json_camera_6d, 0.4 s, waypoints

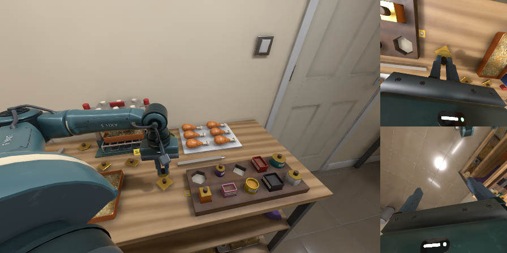R 499 197 56, 0 82 57, -83 -32 47, 110. L -92 149 514, -1 83 56, -99 6 -10, 13. Base. Head 34 34. Camera 525, 0 -82 -57
{"right": {"position": [0.499, 0.197, 0.056], "rotation": [-0.565, 0.468, -0.680, -0.825, -0.320, 0.465], "gripper": 0.110}, "left": {"position": [-0.092, 0.149, 0.514], "rotation": [0.115, 0.558, -0.822, -0.993, 0.059, -0.099], "gripper": 0.013}, "base": [0.000, 0.000, 0.000], "head": [0.599, 0.602]}

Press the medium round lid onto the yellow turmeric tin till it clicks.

{"right": {"position": [0.499, 0.197, 0.056], "rotation": [-0.564, 0.468, -0.680, -0.825, -0.320, 0.465], "gripper": 0.110}, "left": {"position": [0.054, 0.151, 0.506], "rotation": [-0.093, 0.557, -0.825, -0.996, -0.060, 0.072], "gripper": 0.000}, "base": [0.000, 0.000, 0.000], "head": [0.599, 0.602]}
